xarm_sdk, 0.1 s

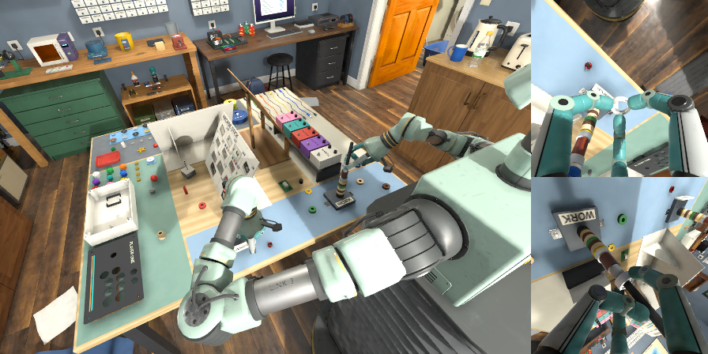R 454 -61 204, 37 54 -76, 43 62 66, 33, tips 0 29 103, 21 11 148, -19 10 147. L 345 401 160, 0 0 -100, -97 26 0, 23, tips 0 21 132, 16 -9 133, -17 -10 132. Base. Camera -75 504 857, 66 -27 -70, -42 -91 -5
right.set_servo_cartesian([453.7, -60.6, 204.3, 139.1, -0.1, 145.5])
right.set_gripper_position(199)
right.move_thumb(0.0, 28.5, 102.8)
right.move_index(21.0, 11.4, 147.7)
right.move_middle(-19.1, 10.0, 147.2)
left.set_servo_cartesian([345.2, 401.0, 160.2, 179.9, 0.2, -105.1])
left.set_gripper_position(137)
left.move_thumb(0.0, 21.0, 132.2)
left.move_index(15.5, -8.9, 132.6)
left.move_middle(-17.0, -9.9, 132.4)
base.move(0.0, 0.0, 0.0)

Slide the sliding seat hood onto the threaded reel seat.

right.set_servo_cartesian([454.3, -60.6, 188.1, 139.0, -0.1, 145.5])
right.set_gripper_position(108)
right.move_thumb(0.0, 28.3, 102.6)
right.move_index(10.1, 9.9, 144.0)
right.move_middle(-8.5, 8.8, 143.6)
left.set_servo_cartesian([345.1, 401.1, 160.2, 179.9, 0.2, -105.1])
left.set_gripper_position(50)
left.move_thumb(0.0, 16.3, 130.0)
left.move_index(9.5, -6.8, 129.5)
left.move_middle(-10.1, -5.7, 127.6)
